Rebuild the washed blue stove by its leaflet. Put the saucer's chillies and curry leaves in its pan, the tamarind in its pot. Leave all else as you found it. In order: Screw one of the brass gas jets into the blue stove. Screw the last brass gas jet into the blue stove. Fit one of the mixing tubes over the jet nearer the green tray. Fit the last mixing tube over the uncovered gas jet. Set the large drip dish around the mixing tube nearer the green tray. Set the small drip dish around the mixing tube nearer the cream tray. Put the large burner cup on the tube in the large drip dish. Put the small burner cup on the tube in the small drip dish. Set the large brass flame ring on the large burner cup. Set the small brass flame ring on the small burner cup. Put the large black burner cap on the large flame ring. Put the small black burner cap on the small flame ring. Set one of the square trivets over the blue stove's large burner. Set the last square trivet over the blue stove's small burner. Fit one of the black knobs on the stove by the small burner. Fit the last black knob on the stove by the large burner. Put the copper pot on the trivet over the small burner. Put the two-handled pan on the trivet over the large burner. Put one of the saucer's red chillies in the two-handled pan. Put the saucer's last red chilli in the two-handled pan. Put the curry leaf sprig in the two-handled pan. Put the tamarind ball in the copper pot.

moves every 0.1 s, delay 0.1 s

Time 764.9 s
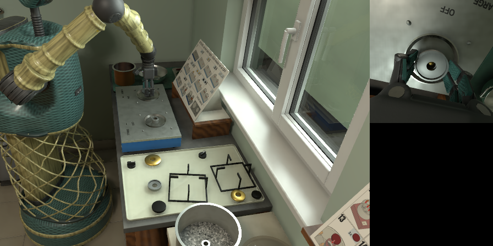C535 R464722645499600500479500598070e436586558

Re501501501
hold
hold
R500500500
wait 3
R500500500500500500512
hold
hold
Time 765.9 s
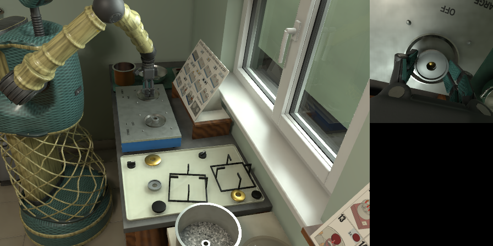C535 R464722645499600500479500598070e436586558

hold
hold
hold
hold
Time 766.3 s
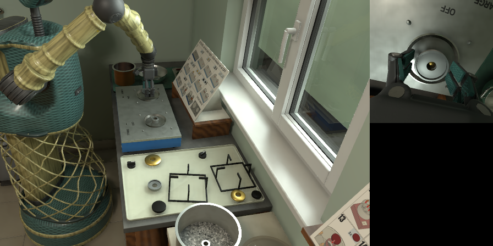C535 R464722645499600500479500598082e436586558

hold
R500493500
R500484499
R500472494
R501466484500500500496e487486474
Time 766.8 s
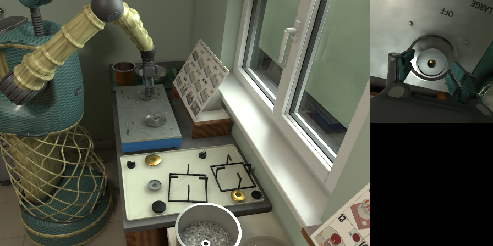C535 R464717645500600500479500598082e435585557

R504474467e488489462
R506489452e490494455
R508501442500500500500e491498452
R508506439e491500452
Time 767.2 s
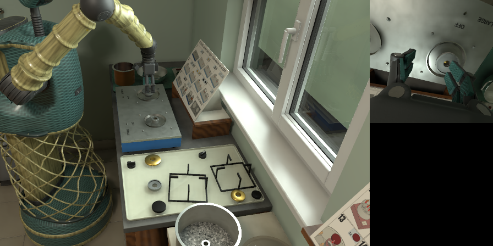C535 R466709626500600500479500598078e429580537

R507508439e490502452
R507508438e489504452
R507508438e487505453
R507507438e485506454
